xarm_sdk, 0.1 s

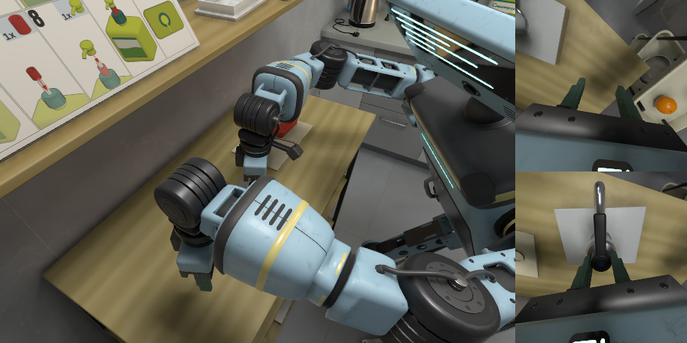R 570 2 147, 1 0 -100, 4 100 1, 32. L 649 236 189, 0 0 -100, 6 100 0, 56. Base. Camera 559 495 698, 1 -70 -71, -100 -2 0
right.set_servo_cartesian([569.9, 2.3, 147.3, 179.7, 0.6, 177.5])
right.set_gripper_position(251)
left.set_servo_cartesian([648.6, 236.2, 188.5, -179.9, 0.0, 176.3])
left.set_gripper_position(431)
base.move(0.0, 0.0, 0.0)

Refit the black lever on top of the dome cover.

right.set_servo_cartesian([569.6, 2.2, 134.4, 180.0, 0.1, 177.5])
right.set_gripper_position(1)
left.set_servo_cartesian([650.2, 236.2, 188.9, -179.9, -0.1, 176.3])
base.move(0.0, -0.1, 0.0)
